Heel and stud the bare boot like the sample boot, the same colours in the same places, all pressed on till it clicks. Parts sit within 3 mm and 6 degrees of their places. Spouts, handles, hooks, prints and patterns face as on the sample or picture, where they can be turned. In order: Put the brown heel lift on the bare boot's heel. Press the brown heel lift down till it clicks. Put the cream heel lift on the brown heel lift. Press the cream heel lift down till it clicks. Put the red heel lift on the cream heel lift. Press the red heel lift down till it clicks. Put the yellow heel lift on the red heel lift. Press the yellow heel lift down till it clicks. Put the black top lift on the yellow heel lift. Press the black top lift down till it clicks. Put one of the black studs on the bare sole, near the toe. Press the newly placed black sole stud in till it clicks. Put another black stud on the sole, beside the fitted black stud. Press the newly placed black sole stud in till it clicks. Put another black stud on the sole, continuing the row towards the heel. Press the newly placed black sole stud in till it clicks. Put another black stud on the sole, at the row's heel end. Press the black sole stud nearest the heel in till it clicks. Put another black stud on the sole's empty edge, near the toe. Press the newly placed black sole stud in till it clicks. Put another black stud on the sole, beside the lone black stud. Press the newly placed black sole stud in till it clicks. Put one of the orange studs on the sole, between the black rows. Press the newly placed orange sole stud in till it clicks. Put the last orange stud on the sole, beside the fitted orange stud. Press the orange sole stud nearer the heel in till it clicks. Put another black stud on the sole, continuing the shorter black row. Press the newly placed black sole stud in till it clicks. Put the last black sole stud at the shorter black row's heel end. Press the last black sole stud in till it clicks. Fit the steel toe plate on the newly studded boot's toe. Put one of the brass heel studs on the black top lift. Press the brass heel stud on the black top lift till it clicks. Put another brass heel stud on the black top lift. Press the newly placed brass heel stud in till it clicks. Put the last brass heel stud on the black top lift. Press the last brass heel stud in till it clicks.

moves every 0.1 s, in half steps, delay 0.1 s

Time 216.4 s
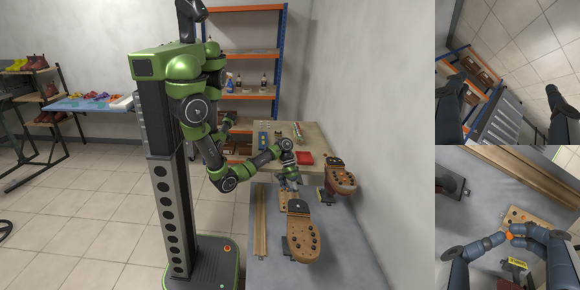C528 R580684476501600501462500592005t500489629i512510631m488511631e498649452 L506698632506588547421533449126t500575645i512426647m488426647e486652534

R453390416496498491500
R456400403497498488500
R464418387496500491500
R470436372496506497500
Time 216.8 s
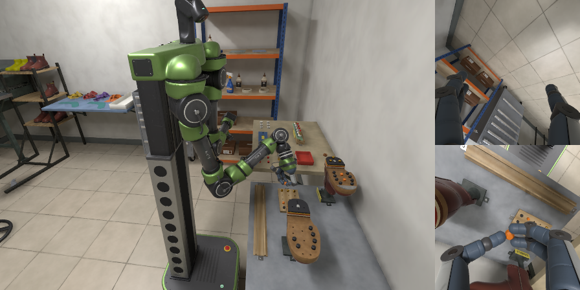C528 R574668465505600500461502592005t500489629i512510631m488511631e493651448 L506698632506588547421533449126t500575645i512426647m488426647e486652534

R480458364498512505500
R486476358501514511500
R491488356501516511500
R495496354502514510500
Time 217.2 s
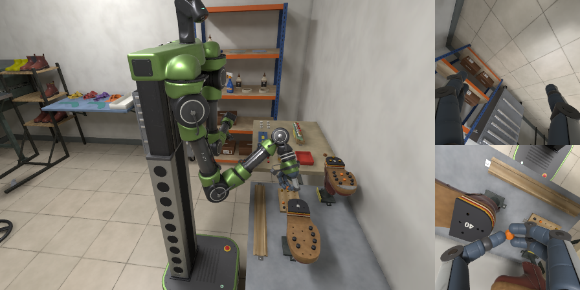C528 R570659440504600499466502594005t500489629i512510631m488511631e492651442 L506698632506588547421533449126t500575645i512426647m488426647e486652534

R495498354501512506500
R493500355499510503500
R493500355498510501500
R492500358
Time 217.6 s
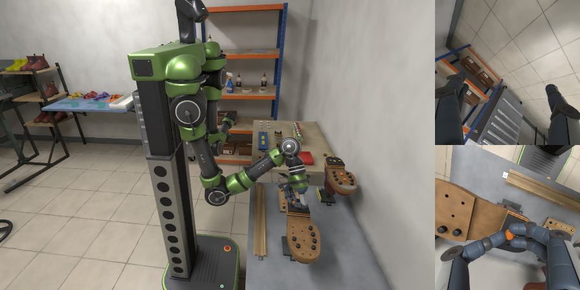C528 R569659416500600500473500596005t500489629i512510631m488511631e493651437 L506698632506588547421533449126t500575645i512426647m488426647e486652534

R493500368500508500500
R495502383499506498500
R496508402497506499500t500501500i500498499m500498499
R496512422497504499500
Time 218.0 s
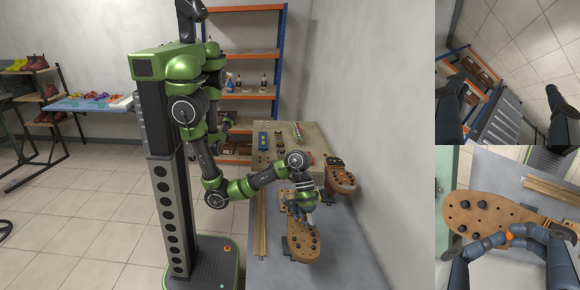C528 R569660395500600501477499597005t500489629i512510631m488511631e495650431 L506698632506588548421533449126t500575645i512426647m488426647e486652534

R495518452
R498520477
R497516493
R497510499
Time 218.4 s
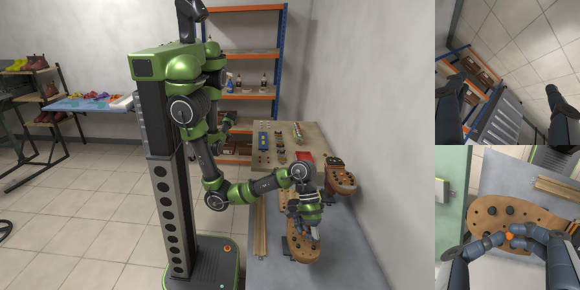C528 R568663387500600500478500598005t500489630i512510631m488511630e495650430 L506698632506588548421533449126t500575645i512426647m488426647e486652534

R498504501
hold
hold
hold
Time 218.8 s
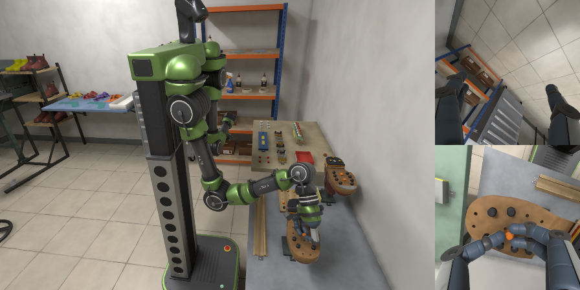C528 R568664387500600500478500598005t500489630i512510631m488511630e494651430 L506698632506588548421533449126t500575645i512426647m488426647e486652534

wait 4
R496500502
hold
hold
R498498501
hold
hold
R498502492
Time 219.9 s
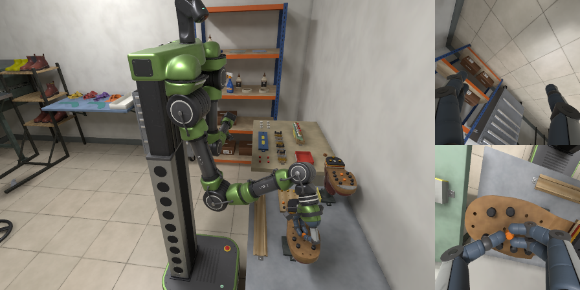C528 R568664387500600500478500598005t500489630i512510631m488511630e494651430 L506698632506588548421533449126t500575645i512426647m488426647e486652534

R499506485
R499508485
R498508492
R496508497
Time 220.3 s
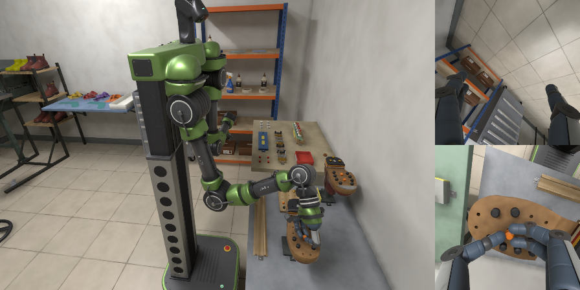C528 R569665385500600500478500598005t500489630i512510631m488511630e494650430 L506698632506588548421533449126t500575645i512426647m488426647e486652534

R497508499
R498508501
R498508501
R498506501
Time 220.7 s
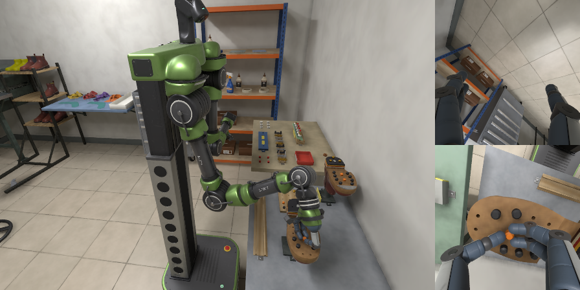C528 R568666385500600500478500598005t500489630i512510630m488511630e494651430 L506698632506588548421533449126t500575645i512426647m488426647e486652534

hold
hold
hold
R497502499t500501500i500499500m500499500
Rt500501500i500499500m500499500
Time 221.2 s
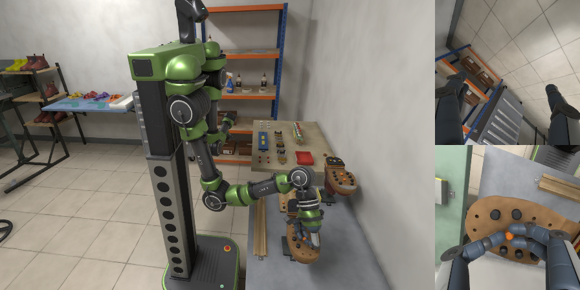C528 R568667385500600500478500598005t500489629i512510630m488511630e493651430 L506698632506588548421533449126t500575645i512426647m488426647e486652534

Rt500498500i500502500m500502500
Rt500496500i500503500m500503500
Rt500495500i500505499m500505499
R498498501t500494501i500505500m500505500
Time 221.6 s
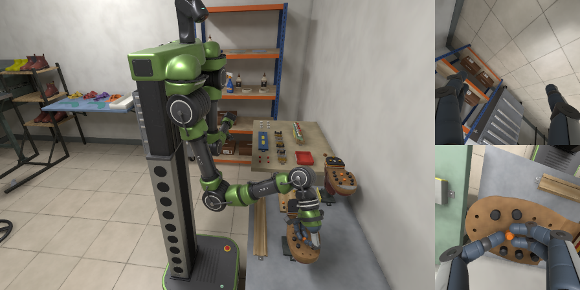C528 R568667385500600500478500598009t500487629i512513631m488513630e493651430 L506698632506588548421533449126t500575645i512426647m488426647e486652534

R498494501t500494501
R498488501502502499500t500493501i500504500m500504500
R497478508510500502500t500493500i500504500m500504500
R494468516520500504500t500497500
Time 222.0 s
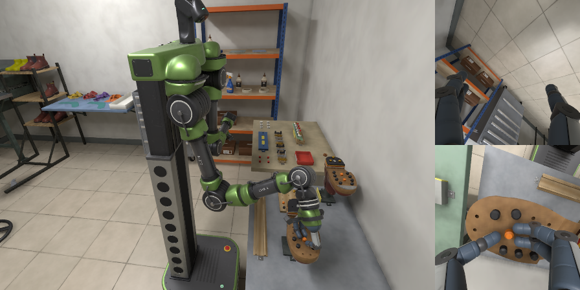C528 R568666385500600500479500598020t500480630i512517630m488517630e493651430 L506698632506588548421533449126t500575645i512426647m488426647e486652534

R493468528529500506500
R491478533535500508500t500501500
R492490526530500508500i500501500
R493502514522500505500
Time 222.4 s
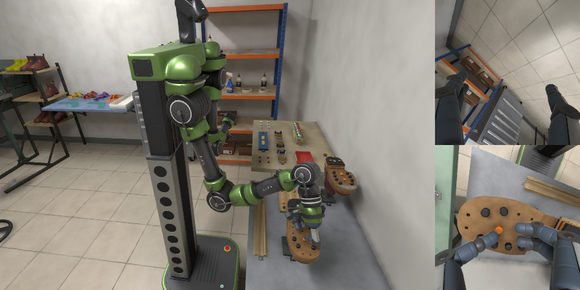C528 R567662390496598518479482596024t500479629i512519631m488520630e499649427 L506698632506588548421533449126t500575645i512426647m488426647e486652534

R495508504512500503500
R498514501
R498522496
R500530496
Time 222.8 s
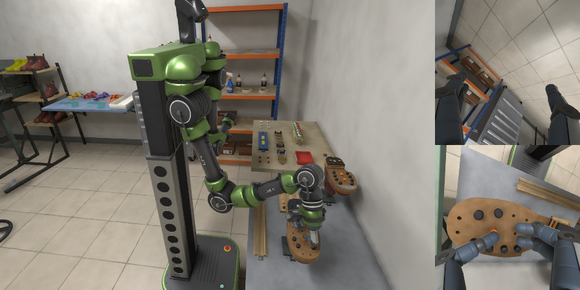C528 R567663391495597523479476595022t500481628i512520631m488520630e499649426 L506698632506588548421533449126t500575645i512426647m488426647e486652534

R499538494
R500542496t500496504
R497538499t500493506
Rt500490509
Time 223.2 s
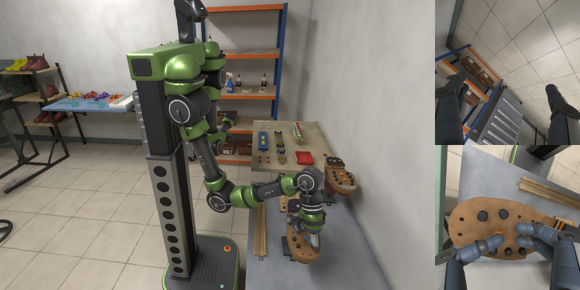C528 R568666389496597522479478595015t500488622i512520631m488520630e498649426 L506698632507588547421533449126t500575645i512426647m488426647e486652534

Rt500486511
Rt500484513
Rt500481514
Rt500479515
R497520508t500477515
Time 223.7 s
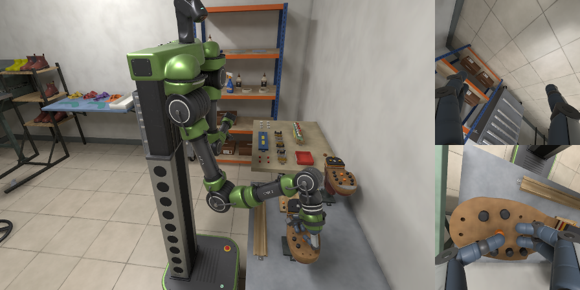C528 R568666389496598521479478595015t500488622i512520631m488520630e498649426 L506699632507588547421533449126t500575645i512426647m488426647e486652534

R496502511t500477514
R495490513496500502500t500477513
R496484511481500498500t500478511
R498480510476500496500t500496503i500499500
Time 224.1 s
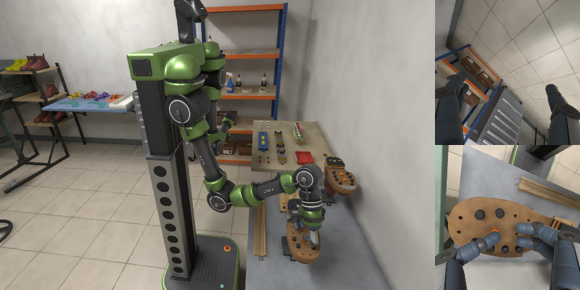C528 R567663391496598518479481596025t500478632i512520631m488520630e498649427 L506698632506588547421533449126t500575645i512426647m488426647e486653534

R502472508480498496500t500505497i500498499m500498499
R509468524490496498500t500511494
R521470554496494497500
R534478586499492498500t500502500i500498501m500498501
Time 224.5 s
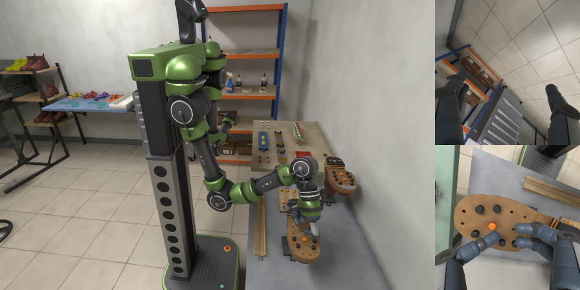C528 R569658394498600510477490597019t500482629i512518630m488518630e499649430 L506698632506588548421533449126t500575645i512426647m488426647e486652534

R545488609497490499500t500501499i500499500m500500501
R551494622497488499500t500500501i500498501m500498501
R554498627497488499500i500499500
R554500627499488498500
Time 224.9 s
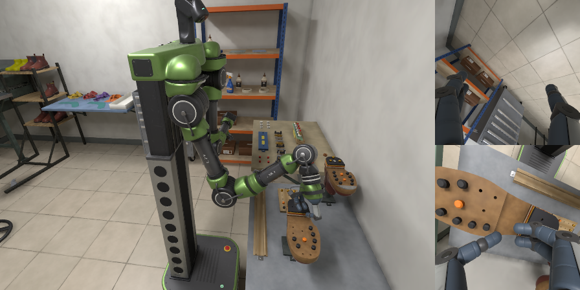C528 R577657413498600508471492595017t500483629i512517631m488517631e503648435 L506698632506588548421533449126t500575645i512426647m488426647e486652534

R551502626499488498500
R547508626499488498500
R542520626499486498500
R535536625499486498500
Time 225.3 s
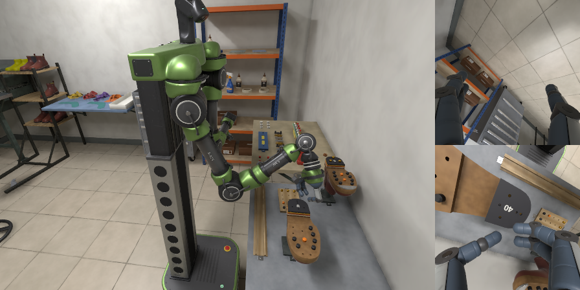C528 R586658434498600506464493593017t500483630i512517630m488516631e507647441 L506698632506588548421533449126t500575645i512426647m488426647e486652534

R526552620499488498500
R515568615499488498500
R504580607498488496500
R496592599498488496500
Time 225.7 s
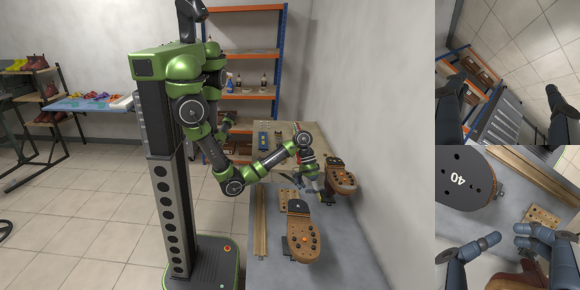C528 R590668454498600505458495590017t500483630i512517630m488516631e507647447 L506698632506588547421533449126t500575645i512426647m488426647e486652534

R489598594498488496500
R487602588497488499500
R486602586497488499500
R486604586499486498500
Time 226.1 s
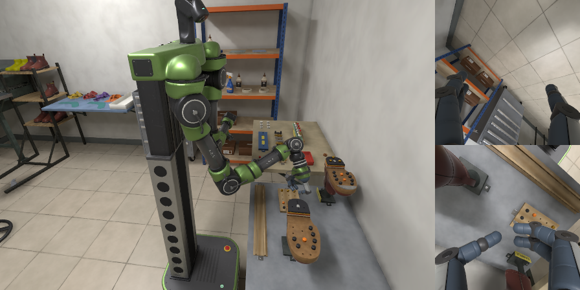C528 R588685469498600502452497587017t500483630i512517630m488516631e503648451 L506698632506588547421533449126t500575645i512426647m488426647e486652534

R486604586499486498500
R485604585499488498500
R485602585499488498500
R486596578499488498500
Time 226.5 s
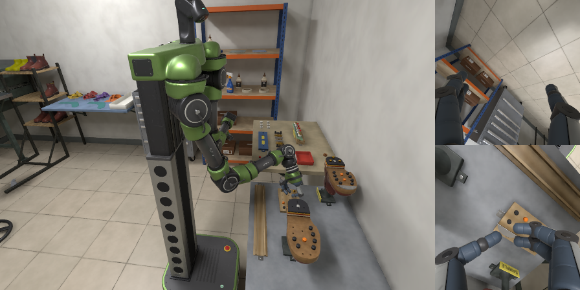C528 R586703483499600501445499584017t500483630i512517630m488516631e502647455 L506698632506588547421533449126t500575645i512426647m488426647e486652534

R489588570499490498500
R490578553499492498500
R492568539499492498500
R494554525
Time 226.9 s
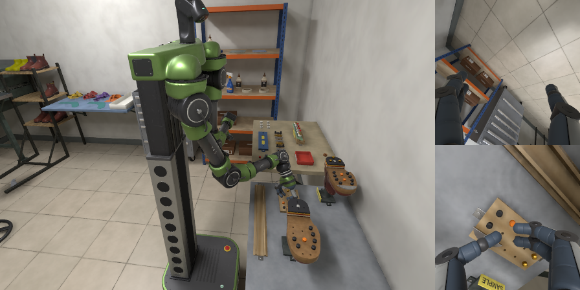C528 R585717494499600500441500581017t500483630i512517630m488516631e504645460 L506698632506588547421533449126t500575645i512426647m488426647e486652534

R494540512
R497526504
hold
hold
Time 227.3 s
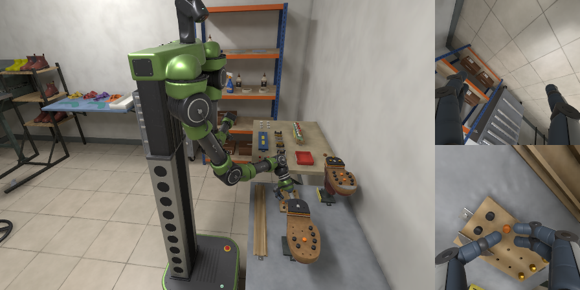C528 R584722495500600500440500580017t500483630i512517630m488516631e505645462 L506698632506588547421533449126t500575645i512426647m488426647e486652534

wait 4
R498500496
hold
hold
R500506496
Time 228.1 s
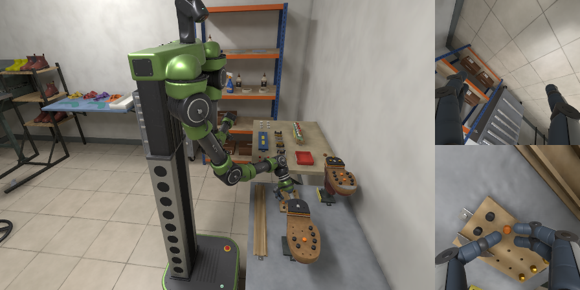C528 R584723495500600500440500580017t500483630i512517630m488516631e505645462 L506698632506588547421533449126t500575645i512426647m488426647e486652534

R501512493
R501516493
R500516496t500505500i500496500m500496500
R499514498i500495500m500495500
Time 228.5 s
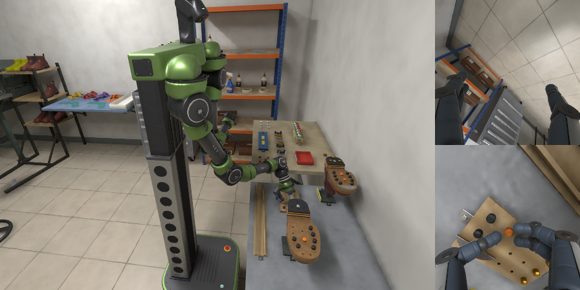C528 R585725494500600500440500580016t500483630i512516630m488516631e506644462 L506698632506588547421533449126t500575645i512426647m488426647e486652534

R497512499t500505500i500495500m500495500
R497508499t500505500i500495500m500495500
Rt500505500i500495500m500495500
Rt500500501i500495500m500495500
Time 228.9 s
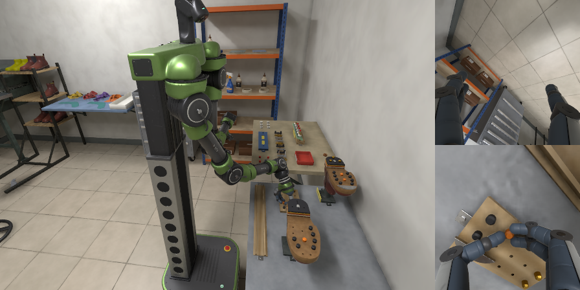C528 R585726494500600500440500580005t500489629i512511631m488510631e506644462 L506698632506588547421533449126t500575645i512426647m488426647e486652534

Rt500501499i500499499m500499499
Rm500499498
Rt500502499
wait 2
R496496500
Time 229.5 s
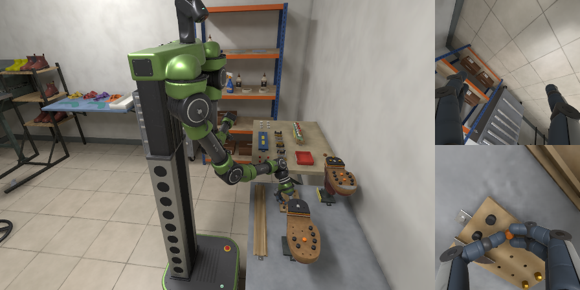C528 R585726494500600500440500580004t500489628i512511630m488510630e506644462 L506698632506588547421533449126t500575645i512426647m488426647e486652534

R496490500
R497486499
R497482499
R495486503
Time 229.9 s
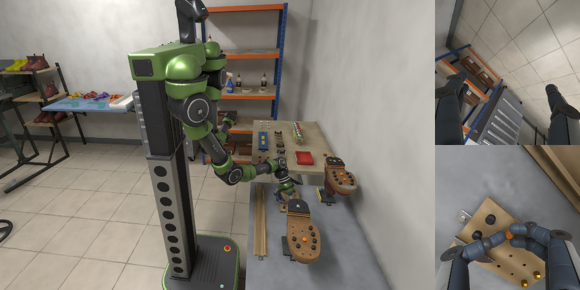C528 R585725494500600500440500580004t500489629i512511630m488510630e506644462 L506698632506588547421533449126t500575645i512426647m488426647e486652534

R490492507
R492502506
R495506504m500499500
R498508501t500501500
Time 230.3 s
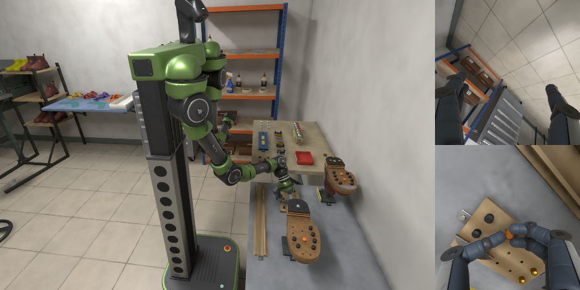C528 R584724495500600500440500580004t500489629i512511630m488510630e505644462 L506698632506588547421533449126t500575645i512426647m488426647e486652534

R498506501t500499500i500501500m500501500
R497504499
hold
hold
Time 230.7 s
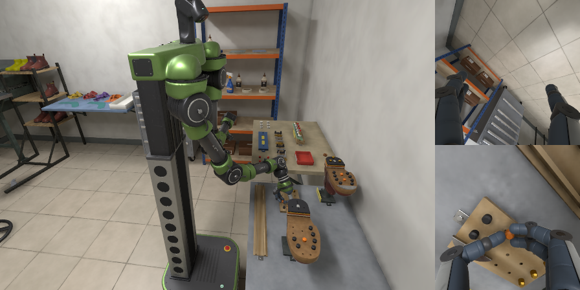C528 R584725496500600500440500580006t500488629i512512630m488511630e506644462 L506698632506588547421533449126t500575645i512426647m488426647e486652534

hold
Rt500501500i500499500m500499500
Rt500502499i500498499
hold
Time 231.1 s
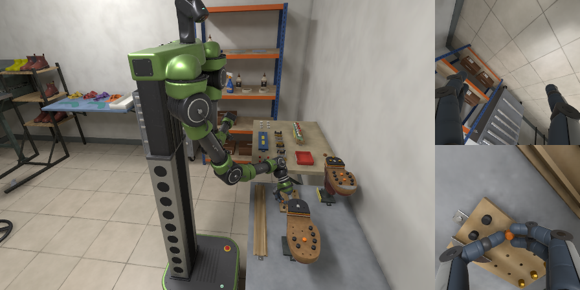C528 R584725496500600500440500580007t500488629i512512630m488511630e506644462 L506698632506588547421533449126t500575645i512426647m488426647e486652534

Rm500498499
hold
Ri500499500
hold
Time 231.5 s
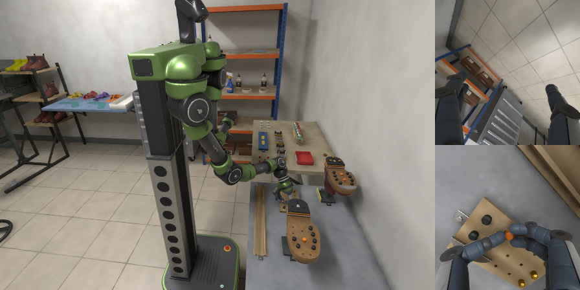C528 R584725496500600500440500580005t500489629i512511630m488510630e506644462 L506698632506588547421533449126t500575645i512426647m488426647e486652534

hold
R496482497
R495460494
R488434479
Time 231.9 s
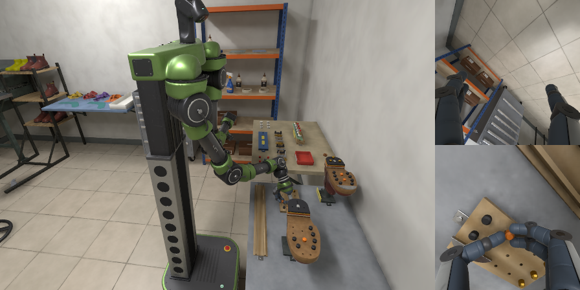C528 R584724495500600500440500580005t500489629i512511630m488510630e505645461 L506698632506588547421533449126t500575645i512426647m488426647e486652534

R480414463
R469398444500502500500
R464388433
R460384424500504500500
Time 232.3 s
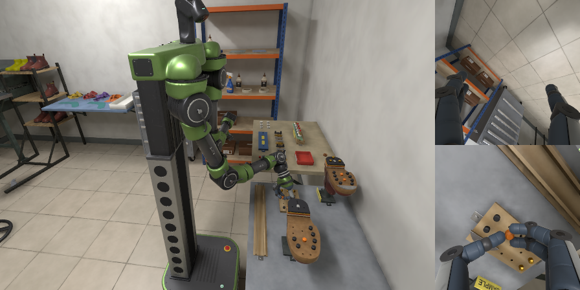C528 R581710490500600500440500580005t500489629i512511630m488510630e497649455 L506698632506588547421533449126t500575645i512426647m488426647e486652534

R457382423
R456384421
R456384421498502501500
R458384420498504501500
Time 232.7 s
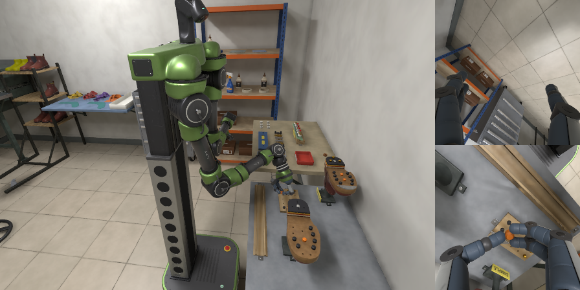C528 R574691477501600500441500581005t500489629i512511630m488510630e489651448 L506698632506588547421533449126t500575645i512426647m488426647e486652534

R460384420
R461390412
R465398404500502500500
R472414389
